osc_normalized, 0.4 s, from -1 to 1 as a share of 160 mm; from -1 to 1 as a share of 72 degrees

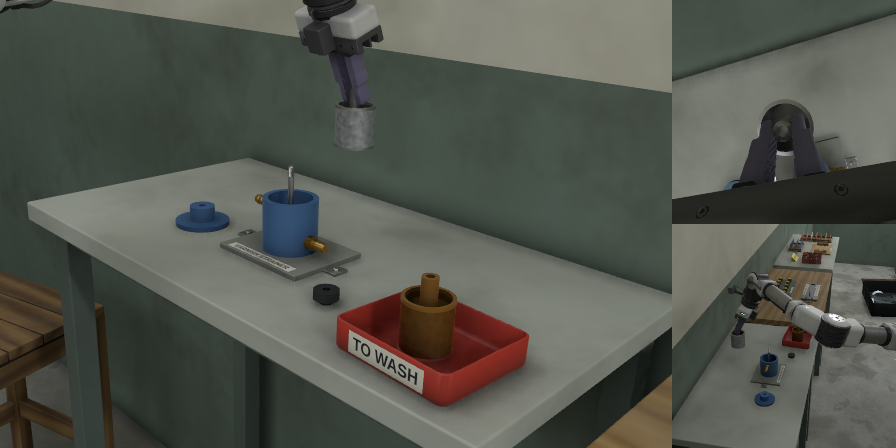R 852 237 1062, 36 14 -92, 35 -94 0, 16. Camera 435 -712 1241, 36 87 -34, 93 -37 4

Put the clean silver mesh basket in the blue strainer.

[-0.462, -0.234, 0.090, 0.003, -0.004, -0.007, 1.00]
